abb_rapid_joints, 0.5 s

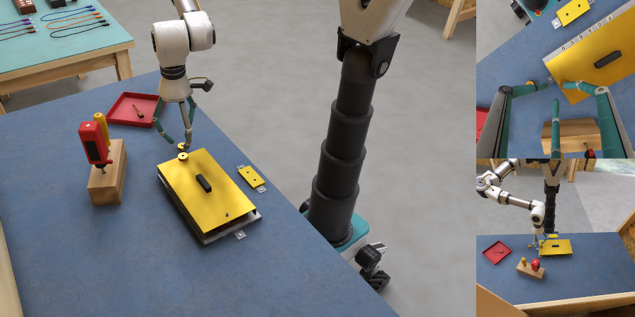R joints 64 51 -87 119 67 -83 47, 481 -190 103, 0 0 -100, 93 38 0, 37, tips 0 -25 199, 22 12 200, -22 13 199. Torso joints 531. Base. Camera 884 592 808, -45 -59 -67, -79 61 0
MoveAbsJ [63.6,50.8,-87.1,118.7,66.5,-82.6,46.7], vmax, fine, tool0;
g_MoveTo 37.4;
Set_thumb [0.0,-25.1,199.4];
Set_index [21.9,12.1,199.7];
Set_middle [-21.6,12.8,199.3];
Set_torso [531.0];
Set_base [0.0,0.0,0.0];

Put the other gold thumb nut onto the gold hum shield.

MoveAbsJ [64.7,59.6,-93.8,122.5,64.4,-75.7,-19.1], vmax, fine, tool0;
g_MoveTo 37.2;
Set_thumb [0.0,-24.7,199.5];
Set_index [22.0,11.9,199.6];
Set_middle [-21.6,12.7,199.2];
Set_base [-0.1,0.1,0.0];
